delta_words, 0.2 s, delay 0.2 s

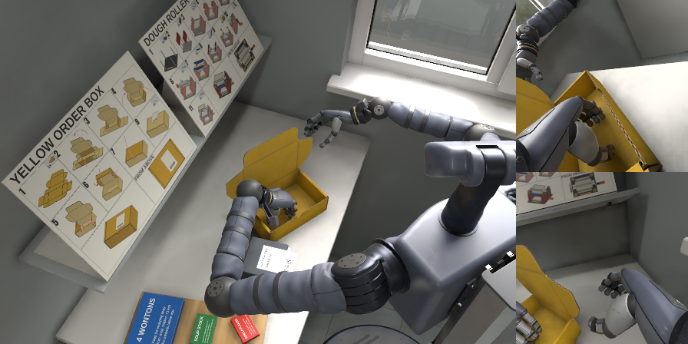R 185 1149 1131, -59 64 -49, -70 -10 71, 50, tips 15 14 124, 21 79 125, 4 79 125, -12 80 121, -27 82 110. L 70 1269 898, -2 100 5, -87 1 -50, 49, tips 14 -15 124, 21 -79 125, 4 -79 125, -13 -80 122, -28 -82 109. Base. Camera 1286, 0 76 65, 100 0 0

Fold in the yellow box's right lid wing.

R left 39 down 3 away 5 tipnear 7 cw 8t500500500i500500500m500500500r500500500l500500500 L left 5 down 26 near 3 tipnear 1 open 7t507506501i499497500m500500500l500500500 B500500500
